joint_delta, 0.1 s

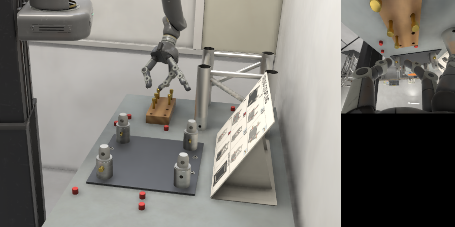R joints -35 73 14 81 -51 85 72, 396 262 136, -31 -58 -75, 85 -53 6, 30, tips 0 -28 176, 30 125 157, 0 25 178, -30 125 157. Torso joints 984. Base. Camera 237 -1446 775, 12 91 -41, 99 -11 4

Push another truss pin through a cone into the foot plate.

R491522497488494498490501t500500500i500500499m500501500r500499500 B500500500
